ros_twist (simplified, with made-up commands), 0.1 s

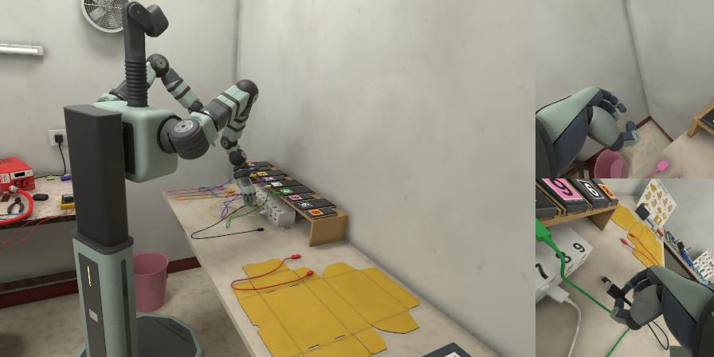R 355 -266 78, 9 -6 -99, -58 -81 0, 6, tips 15 25 90, 15 49 92, 6 38 53, -8 35 47. L 592 135 202, 41 -28 -87, -58 -82 0, 11, tips 14 -23 90, 15 -56 92, 5 -36 62, -8 -34 55. Base. Camera -693 -969 647, 81 49 -33, 54 -84 8

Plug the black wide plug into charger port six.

right_twist: {linear: {x: 0.134, y: 0.144, z: -0.050}, angular: {x: 0.00, y: 0.00, z: -0.07}}
right_gripper: {position: 0.000}
right_thumb: {thumb_x: 0.000, thumb_y: 0.000, thumb_z: 0.000}
right_index: {index_x: 0.000, index_y: 0.000, index_z: 0.000}
right_middle: {middle_x: 0.000, middle_y: 0.000, middle_z: 0.000}
right_ring: {ring_x: 0.000, ring_y: 0.000, ring_z: 0.000}
left_twist: {linear: {x: 0.000, y: 0.000, z: 0.000}, angular: {x: 0.00, y: 0.00, z: 0.00}}
left_gripper: {position: 0.011}
left_thumb: {thumb_x: 0.000, thumb_y: 0.000, thumb_z: 0.000}
left_index: {index_x: 0.000, index_y: 0.000, index_z: 0.000}
left_middle: {middle_x: 0.000, middle_y: 0.000, middle_z: 0.000}
left_ring: {ring_x: 0.000, ring_y: 0.000, ring_z: 0.000}
cmd_vel: {linear: {x: 0.000, y: 0.000}, angular: {z: 0.00}}
